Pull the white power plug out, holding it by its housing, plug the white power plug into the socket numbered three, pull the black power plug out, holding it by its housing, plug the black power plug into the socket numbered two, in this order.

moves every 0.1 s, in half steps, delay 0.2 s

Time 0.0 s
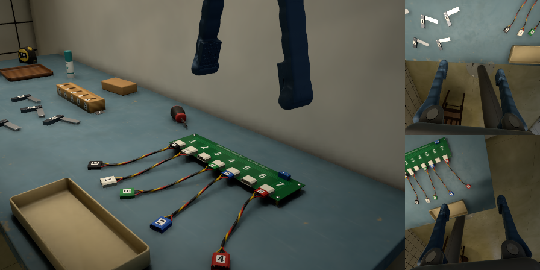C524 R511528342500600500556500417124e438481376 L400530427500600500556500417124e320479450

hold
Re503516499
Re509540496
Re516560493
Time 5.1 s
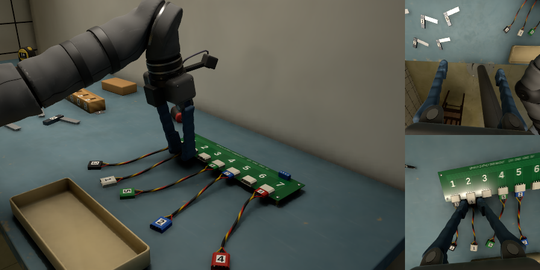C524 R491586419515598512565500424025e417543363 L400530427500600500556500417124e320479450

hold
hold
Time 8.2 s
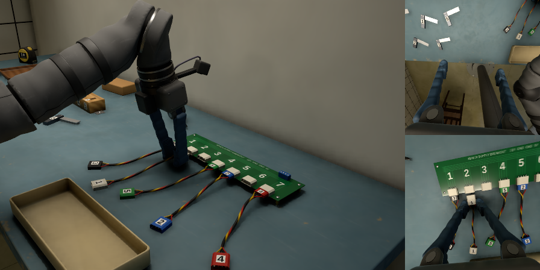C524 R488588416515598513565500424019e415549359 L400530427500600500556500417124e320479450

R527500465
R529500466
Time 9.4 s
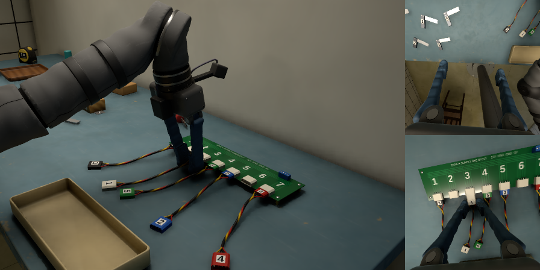C524 R496587410515598513565500424019e420549357 L400530427500600500556500417124e320479449

hold
R506500506
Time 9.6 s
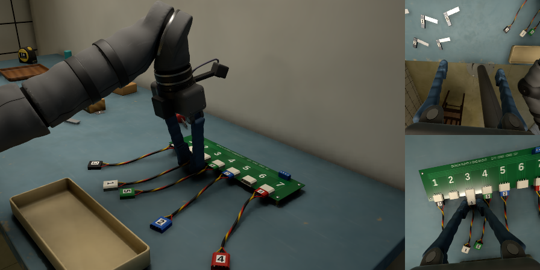C524 R496587410515598513565500424019e421549357 L400530427500600500556500417124e320479450

R509500508
R512500512
R513498513
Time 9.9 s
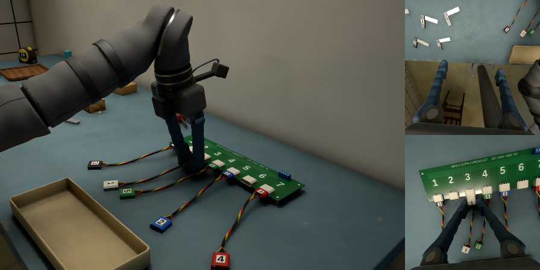C524 R496587410515598513565500424019e421549357 L400530427500600500556500417124e320479450

R513498513
R516498516
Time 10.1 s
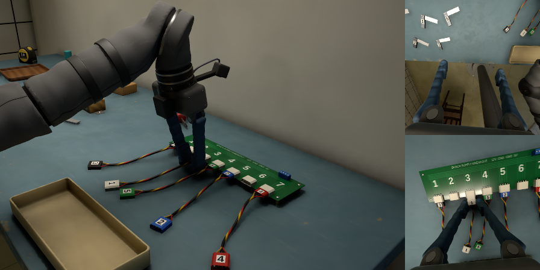C524 R497587410515598512565500424019e421548357 L399530427500600500556500417124e320479450

R518496517
R519496518
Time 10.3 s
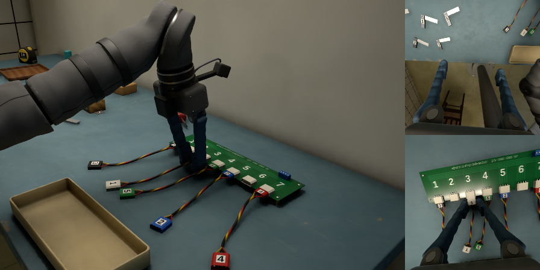C524 R497587411515598512565500424019e422548358 L399530427500600500556500417124e320479450

hold
R512496514
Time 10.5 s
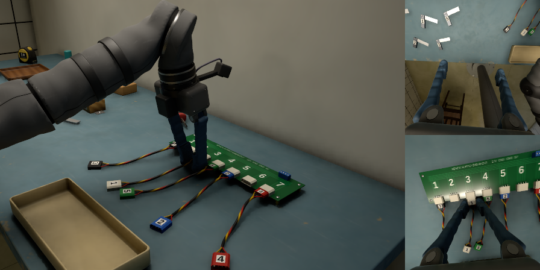C524 R498587411514598512565499424019e423547358 L399530427500600500556500417124e320479450

R508496510
R504498505
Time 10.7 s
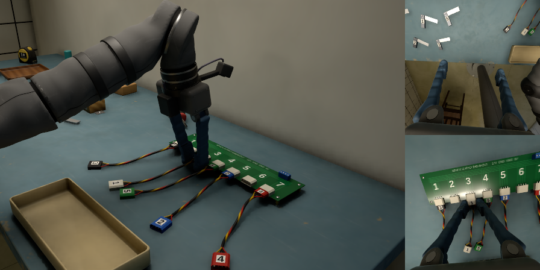C524 R498587411514598511565499424019e424547358 L399530427500600500556500417124e320479450

R502500501
R498500499
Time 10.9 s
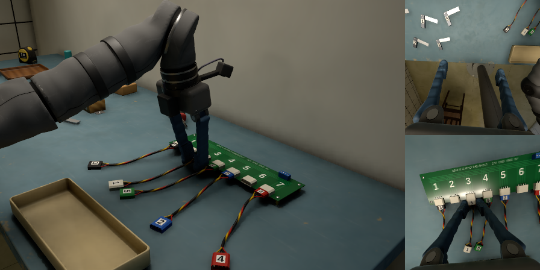C524 R498587412514598511565499424019e424547358 L399530427500600500556500417124e320479450

R498502499
hold
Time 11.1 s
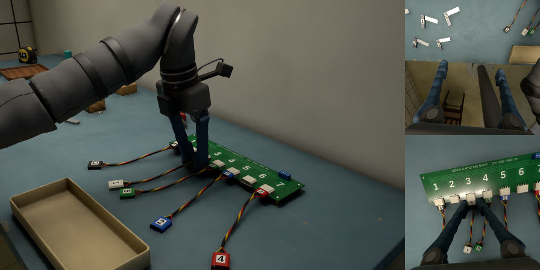C524 R498587412515598512565500424019e423547358 L399530427500600500556500417124e320479450

hold
R498500499500500500510
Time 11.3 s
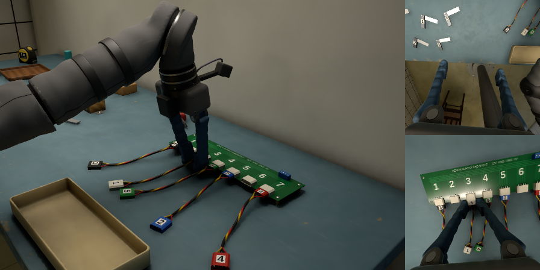C524 R498588412515598513565500424019e423548357 L400530427500600500556500417124e320479450

R498500499500500500506
hold
hold
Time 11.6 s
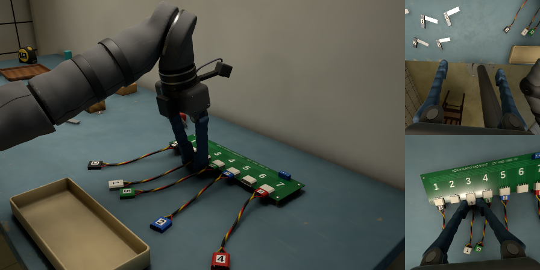C524 R498588412515598513565500424019e423548357 L400530427500600500556500417124e320479450

hold
R501490498
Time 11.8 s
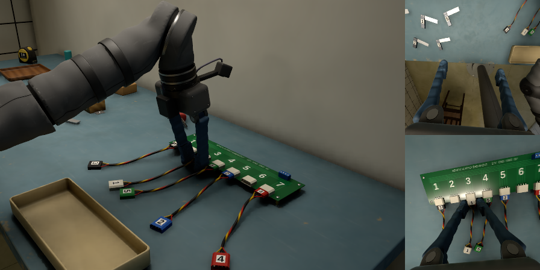C524 R498588412515598513565500424029e422548357 L400530427500600500556500417124e320479450

R500480500
R495470504
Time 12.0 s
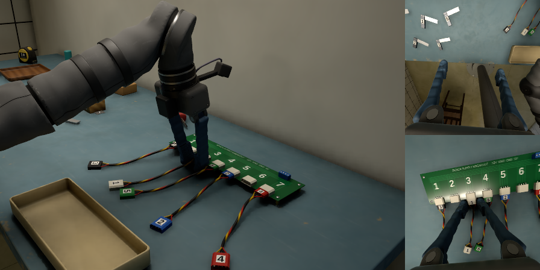C524 R498588411515598513565500424025e422548357 L400530427500600500556500417124e320479449

R489468510
R475470531
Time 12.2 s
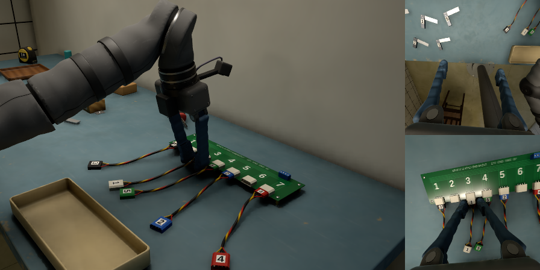C524 R498586411515598513565500424025e422547358 L400530427500600500556500417124e320479450

R458478552
R443488569e478484522
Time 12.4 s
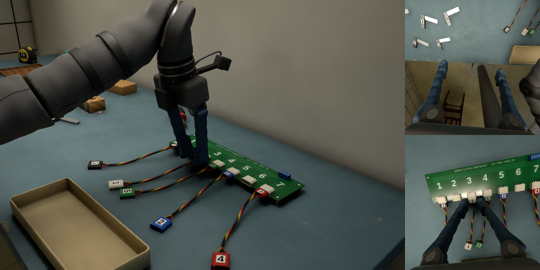C524 R497584412515598513565500424025e422546359 L400530427500600500556500417124e320479450

R441498570e483492513
R450508557e494500503
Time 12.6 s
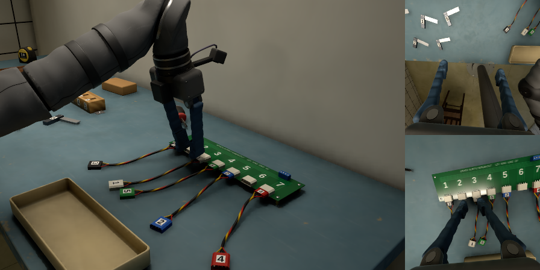C524 R494581415515598513565500424025e420544361 L400530427500600500556500417124e320479450

R465514540e499504497
R482520519
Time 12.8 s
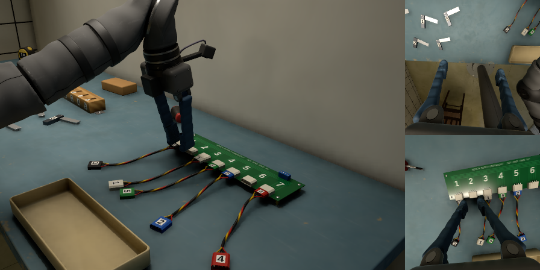C524 R489581421515598513565500424025e418543363 L400530427500600500556500417124e320479449

R492524509
R498524503
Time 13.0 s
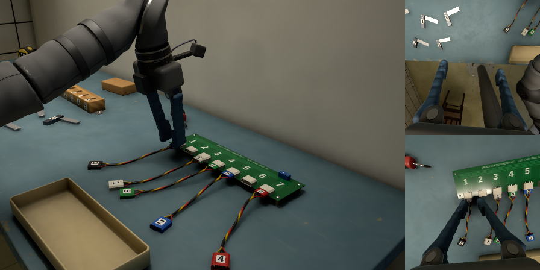C524 R486582425516598512565499424025e418544363 L400530427500600500556500417124e320479449

R500524500
R500520500
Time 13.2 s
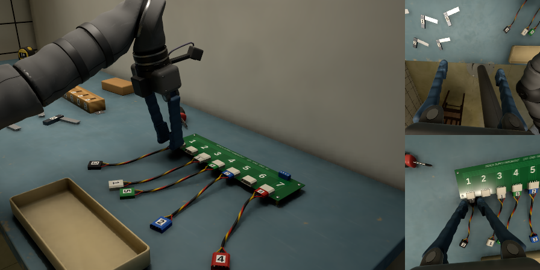C524 R485584427515598512565499424025e418544362 L400530427500600500556500417124e320479449

R500514500
R500508500
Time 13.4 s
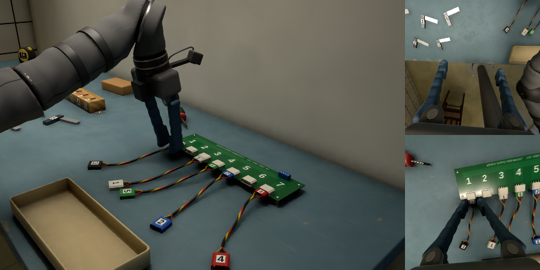C524 R485586427515598513565500424025e418545361 L400530427500600500556500417124e320479449

hold
hold
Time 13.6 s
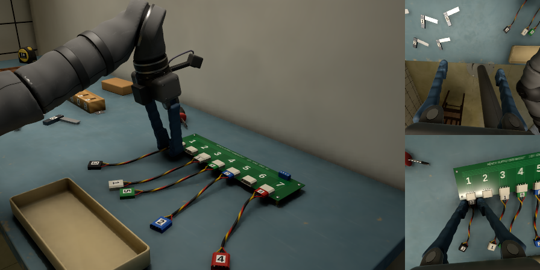C524 R485587427515598513565500424025e419546361 L400530427500600500556500417124e320479450

hold
R500500500500500500474
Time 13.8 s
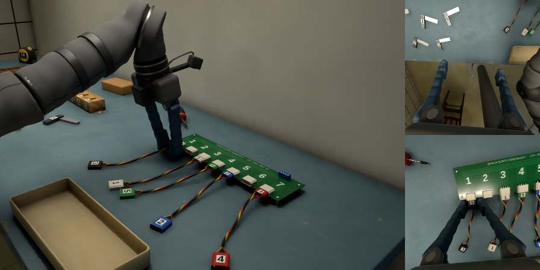C524 R485588427515598513565500424025e419546361 L400530427500600500556500417124e320479450

hold
hold
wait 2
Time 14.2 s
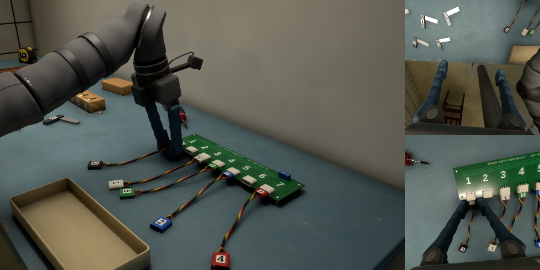C524 R485588427515598513565500424025e419546361 L400530427500600500556500417124e320479450

hold
hold
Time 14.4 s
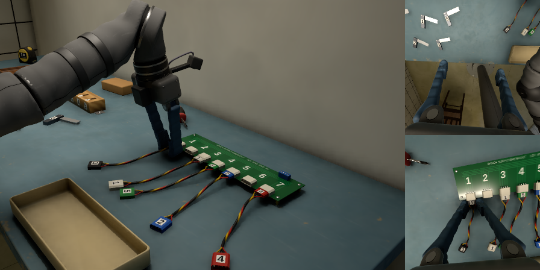C524 R485588427515598513565500424019e419546361 L400530427500600500556500417124e320479449

hold
R497502498
R494502494
R492504493
R491504492
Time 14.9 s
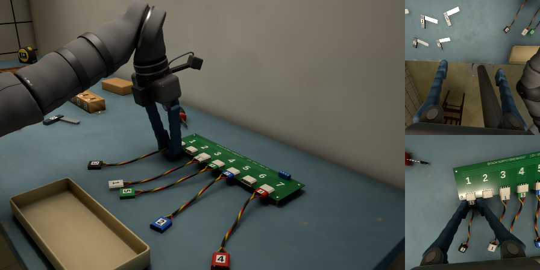C524 R485588427515598513565500424019e419546361 L400530427500600500556500417124e320479449

R487504490
R485504489
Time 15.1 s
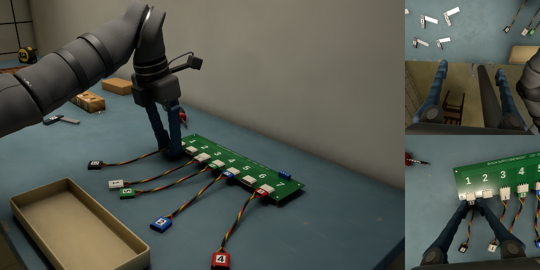C524 R485588427516598513565500424019e418546360 L400530427500600500556500417124e320479450

R485504486
R483504485
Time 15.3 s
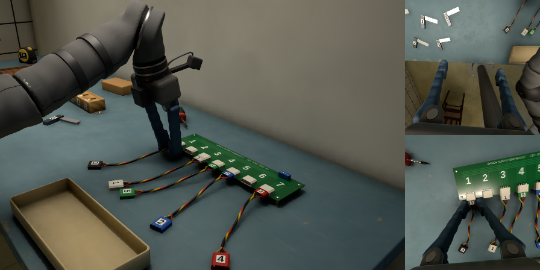C524 R485588427516598514565500424019e418547360 L400530427500600499556500417124e320479450

R481502484e488512493
R481500482e489512491
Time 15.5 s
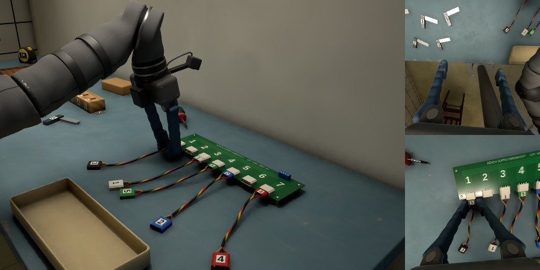C524 R484588426516598514565500424019e417547360 L400530427500600499556500417124e320479449

R487500487
hold
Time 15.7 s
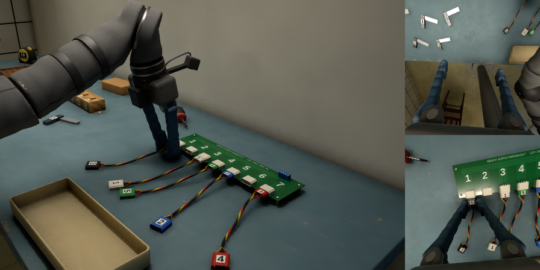C524 R483588425516598514565500424019e416548360 L400530427500600500556500417124e320479449

hold
hold
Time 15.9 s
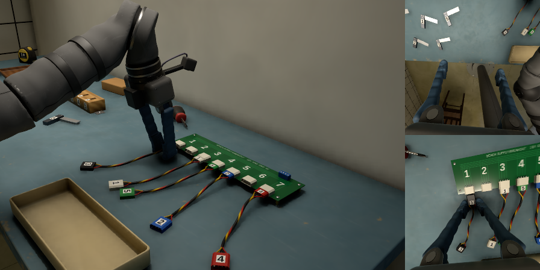C524 R482588424516598513565500424019e415549359 L400530427500600500556500417124e320479450

hold
R500500496
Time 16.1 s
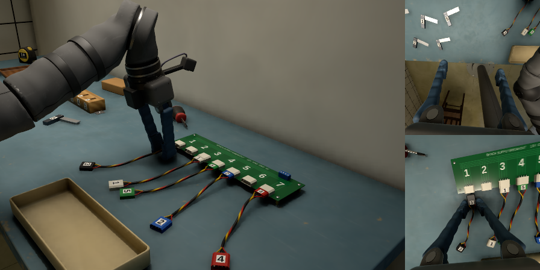C524 R482588424515598513565500424019e415549359 L400530427500600500556500417124e320479450

R503500488
R509500477
R517500471
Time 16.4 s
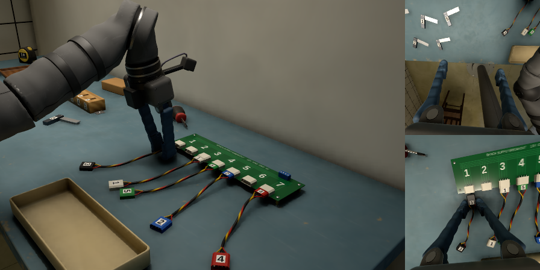C524 R482588424515598513565500424019e415549359 L400530427500600500556500417124e320479450

R526500467
R529500466
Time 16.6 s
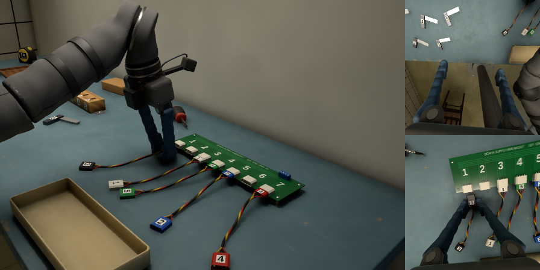C524 R482588422515598513565500424019e415549358 L400530427500600500556500417124e320479450

R527500474
R521500484
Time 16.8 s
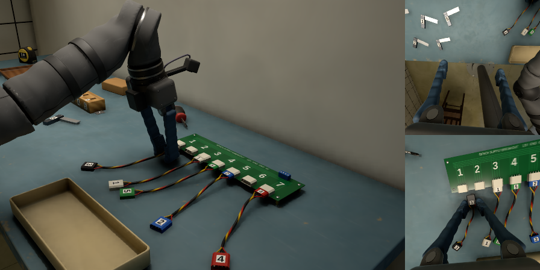C524 R484588419515598513565500424019e416550357 L400530427500600500556500417124e320479450

R514500496
R510500503
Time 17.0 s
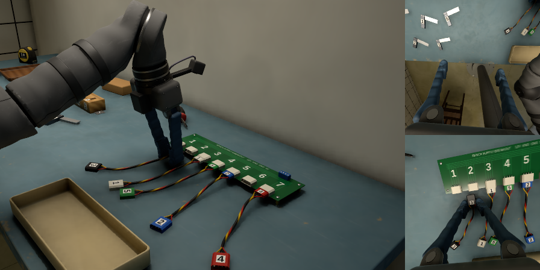C524 R486588417515598513565500424019e417551357 L400530427500600500556500417124e320479450

R509500508
R509500508
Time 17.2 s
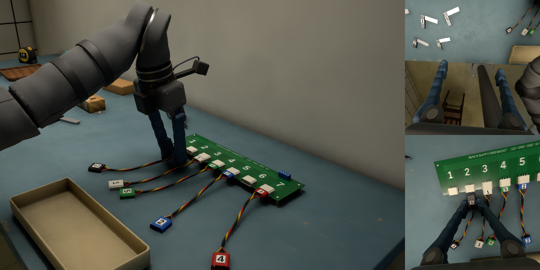C524 R488588416515598513565500424019e418550357 L400530427500600500556500417124e320479450

R509500508
R508498507
